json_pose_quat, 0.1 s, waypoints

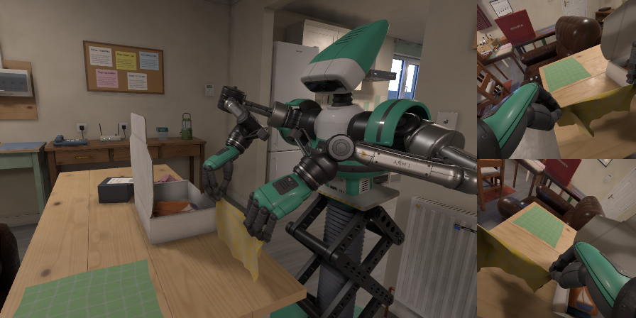R 516 12 956, 3 9 -100, 100 -1 3, 0, tips 14 42 124, 22 50 126, 5 50 125, -13 47 122, -28 49 110. L 514 213 956, 3 -37 -93, -100 0 -3, 0, tips 16 -48 121, 16 -60 126, 3 -55 124, -12 -51 121, -28 -53 109. Base. Camera 796 638 1205, -47 -86 -21, -88 47 3
{"right": {"position": [0.516, 0.012, 0.956], "rotation": [0.021, -0.711, -0.702, -0.040], "gripper": 0.000, "thumb": [0.014, 0.042, 0.124], "index": [0.022, 0.050, 0.126], "middle": [0.005, 0.050, 0.125], "ring": [-0.013, 0.047, 0.122], "little": [-0.028, 0.049, 0.110]}, "left": {"position": [0.514, 0.213, 0.956], "rotation": [0.124, 0.693, -0.695, 0.145], "gripper": 0.000, "thumb": [0.016, -0.048, 0.121], "index": [0.016, -0.060, 0.126], "middle": [0.003, -0.055, 0.124], "ring": [-0.012, -0.051, 0.121], "little": [-0.028, -0.053, 0.109]}, "base": [0.000, 0.000, 0.000]}

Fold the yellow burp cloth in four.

{"right": {"position": [0.491, 0.012, 0.949], "rotation": [0.030, -0.711, -0.702, -0.030], "thumb": [0.020, 0.078, 0.104], "index": [0.018, 0.027, 0.114], "middle": [0.005, 0.040, 0.119], "little": [-0.028, 0.050, 0.110]}, "left": {"position": [0.488, 0.214, 0.947], "rotation": [0.134, 0.695, -0.693, 0.136], "thumb": [0.019, -0.072, 0.106], "index": [0.019, -0.037, 0.116], "middle": [0.004, -0.047, 0.120]}}
